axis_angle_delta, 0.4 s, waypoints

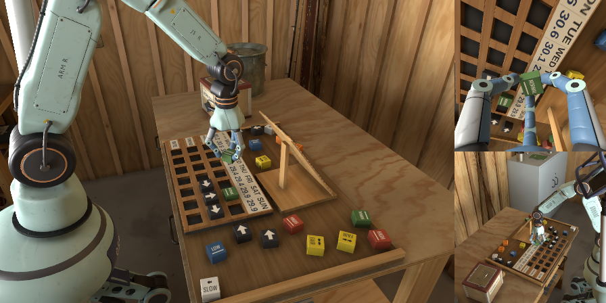R 394 98 103, 0 1 -100, 99 -11 0, 40, tips 0 -29 146, 25 14 146, -23 13 146. Base. Camera 200 -645 586, 21 82 -53, 96 -27 -4

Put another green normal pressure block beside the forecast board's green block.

position: -2.0 -9.9 -0.1; rotation: 0.00 0.00 -1.00 26.9; gripper: 2.5; thumb: 0.0 0.3 0.0; index: -0.3 -0.2 -0.1; middle: 0.4 -0.2 -0.2
base: 0.0 0.0 0.0
